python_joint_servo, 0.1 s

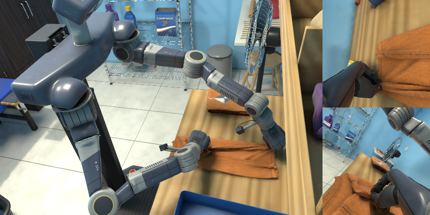R joints 50 47 -91 91 100 -51 -61, 417 10 40, -3 42 -91, 12 90 42, 0, tips 14 39 124, 21 50 125, 6 51 125, -12 47 122, -27 49 110. L joints -4 78 -93 20 76 -52 -20, 713 70 26, 4 43 -90, -72 64 27, 0, tips 16 -39 125, 22 -53 126, 5 -51 127, -12 -47 122, -28 -49 109. Torso joints 555. Base. Camera 605 -729 922, -30 70 -65, 95 30 -12
right.servo_j([0.873, 0.813, -1.595, 1.583, 1.742, -0.894, -1.058])
right.gripper.move(0.000)
right.move_thumb(0.014, 0.039, 0.124)
right.move_index(0.021, 0.050, 0.125)
right.move_middle(0.006, 0.051, 0.125)
right.move_ring(-0.012, 0.047, 0.122)
right.move_little(-0.027, 0.049, 0.110)
left.servo_j([-0.077, 1.360, -1.615, 0.357, 1.332, -0.906, -0.351])
left.gripper.move(0.000)
left.move_thumb(0.016, -0.039, 0.125)
left.move_index(0.022, -0.053, 0.126)
left.move_middle(0.005, -0.051, 0.127)
left.move_ring(-0.012, -0.047, 0.122)
left.move_little(-0.028, -0.049, 0.109)
torso.move(0.555)
base.move(0.000, 0.000, 0.000)

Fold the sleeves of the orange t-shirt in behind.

right.servo_j([0.876, 0.818, -1.593, 1.574, 1.757, -0.906, -1.077])
right.move_thumb(0.020, 0.076, 0.103)
right.move_index(0.019, 0.027, 0.114)
right.move_middle(0.005, 0.041, 0.120)
right.move_ring(-0.012, 0.048, 0.122)
left.servo_j([-0.058, 1.355, -1.623, 0.383, 1.314, -0.878, -0.300])
left.move_thumb(0.021, -0.080, 0.102)
left.move_index(0.018, -0.029, 0.114)
left.move_middle(0.005, -0.036, 0.119)
